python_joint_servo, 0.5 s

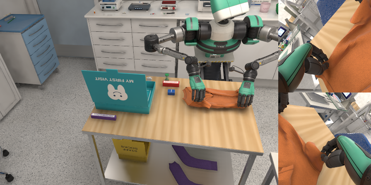R joints 102 64 -88 114 61 -56 40, 585 -197 879, 12 -1 -99, 95 30 11, 0, tips 16 46 120, 21 59 125, 4 57 123, -12 55 122, -28 57 109. L joints 108 40 -102 108 50 -53 61, 588 39 841, 15 -1 -99, -91 40 -14, 0, tips 16 -43 123, 21 -57 125, 4 -55 125, -13 -51 122, -27 -53 109. Torso joints 156. Base. Camera 1619 -419 1739, -78 -9 -62, -7 100 -6
right.servo_j([1.783, 1.122, -1.541, 1.986, 1.070, -0.977, 0.692])
right.gripper.move(0.000)
right.move_thumb(0.016, 0.046, 0.120)
right.move_index(0.021, 0.059, 0.125)
right.move_middle(0.004, 0.057, 0.123)
right.move_ring(-0.012, 0.055, 0.122)
right.move_little(-0.028, 0.057, 0.109)
left.servo_j([1.892, 0.693, -1.785, 1.885, 0.870, -0.931, 1.059])
left.gripper.move(0.000)
left.move_thumb(0.016, -0.043, 0.123)
left.move_index(0.021, -0.057, 0.125)
left.move_middle(0.004, -0.055, 0.125)
left.move_ring(-0.013, -0.051, 0.122)
left.move_little(-0.027, -0.053, 0.109)
torso.move(0.156)
base.move(0.000, 0.000, 0.000)

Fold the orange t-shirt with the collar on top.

right.servo_j([1.760, 1.205, -1.528, 2.204, 0.884, -1.063, 0.935])
right.move_thumb(0.017, 0.056, 0.116)
right.move_index(0.020, 0.049, 0.121)
right.move_middle(0.005, 0.054, 0.122)
left.servo_j([1.869, 0.755, -1.788, 1.996, 0.688, -0.919, 1.128])
left.move_thumb(0.016, -0.051, 0.119)
left.move_index(0.021, -0.049, 0.122)
left.move_middle(0.004, -0.053, 0.124)
left.move_little(-0.027, -0.054, 0.109)
